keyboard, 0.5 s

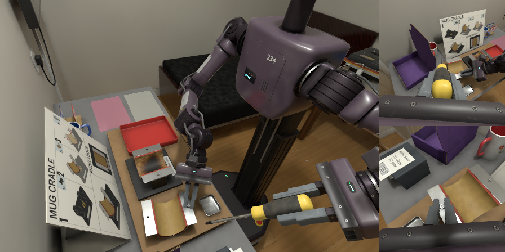R 47 632 338, -11 72 -68, -99 0 16, 10. L 191 346 183, -78 62 8, 10 0 99, 29. Base. Camera 735, 5 67 74, 100 -8 0

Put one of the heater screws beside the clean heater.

R> f3 z20 L> x29
